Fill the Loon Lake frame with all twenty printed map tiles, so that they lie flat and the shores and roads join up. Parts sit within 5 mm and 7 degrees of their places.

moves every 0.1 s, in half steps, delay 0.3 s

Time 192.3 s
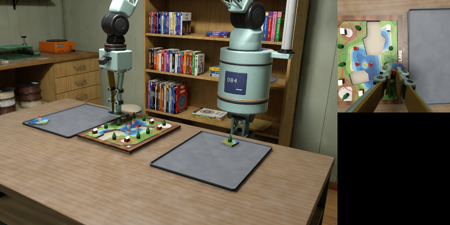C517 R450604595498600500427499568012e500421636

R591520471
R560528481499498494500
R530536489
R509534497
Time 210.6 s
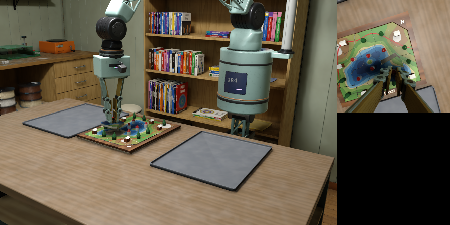C517 R448607569499600500414499449012e504432621

hold
hold
hold
hold
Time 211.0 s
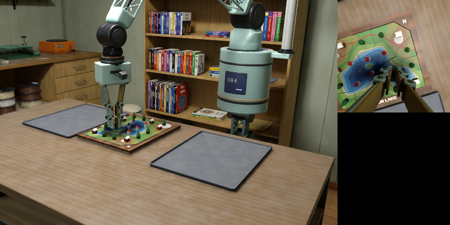C517 R449613569501600500414501449012e503436620

R499502502
R499508502
R500514500
R500514500
R500512500
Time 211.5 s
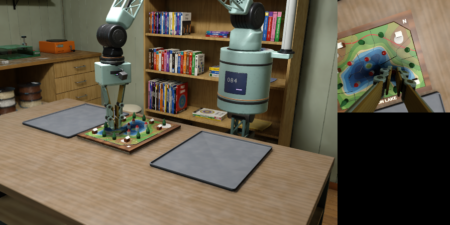C517 R449613569500600500414500449012e503436620

hold
hold
hold
hold
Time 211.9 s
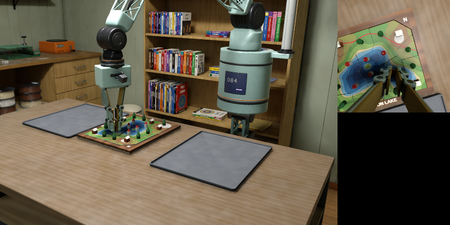C517 R449616569500600500414500449012e502438619

R500500500500500500514
hold
hold
hold
hold
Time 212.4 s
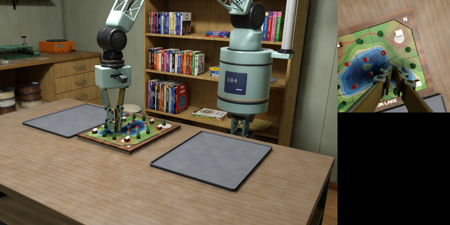C517 R449616569500600500414500449012e502438619

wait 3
R500496500
R500490500
R500474500
R500458500
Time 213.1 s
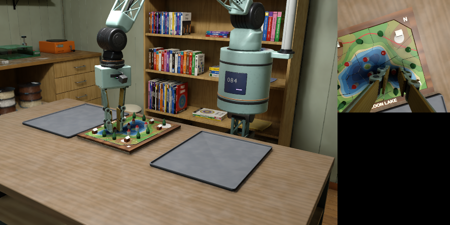C517 R449616569500600500414500449027e502438619

R500442500
R502436501500500500540
R500432500500500500540
R500432500501500498540
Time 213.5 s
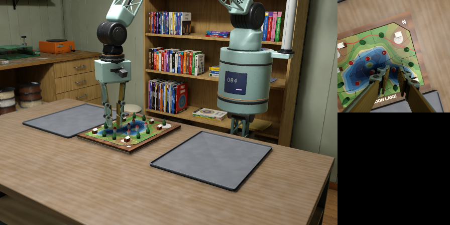C517 R449609569500600500414500449027e503435620

R498434499501500498540
R500436500501500498540
R502440501503500499540
R500450500503502499540
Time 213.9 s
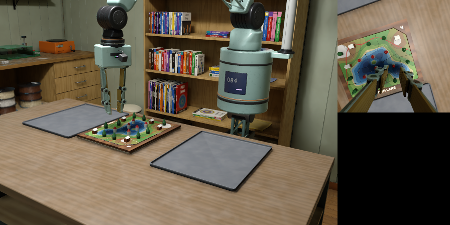C517 R449595569500600499414499449042e507425624

R500468500501500498540
R500484500501500498540
R500496500500500500540
R501500498500500500540
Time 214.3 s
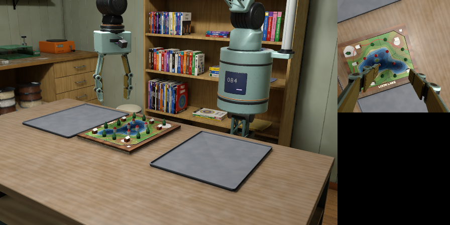C517 R449583569499600500414500449100e511417628

R500500500500500500540
hold
hold
hold
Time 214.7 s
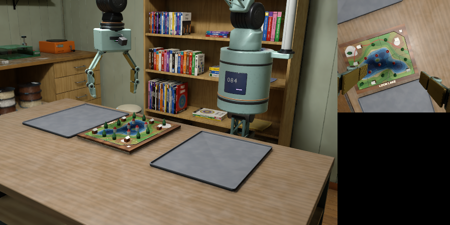C517 R449582569500600500414500449164e512416628

R500500500
hold
hold
hold
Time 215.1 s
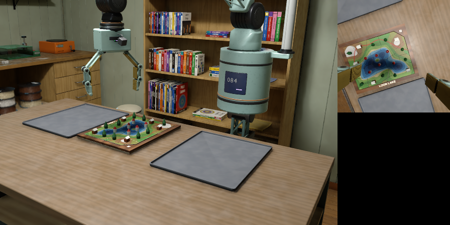C517 R449582569500600500414500449176e512416628

hold
hold
hold
hold
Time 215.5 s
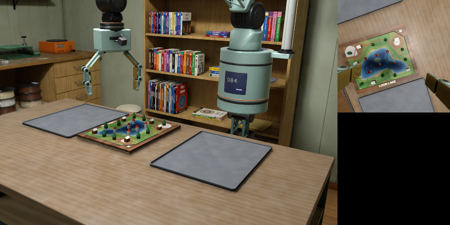C517 R449582569500600500414500449176e512416628

hold
hold
hold
hold
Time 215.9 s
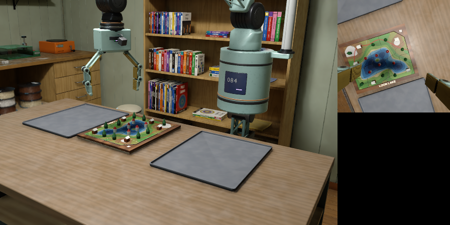C517 R449582569500600500414500449176e512416628

done
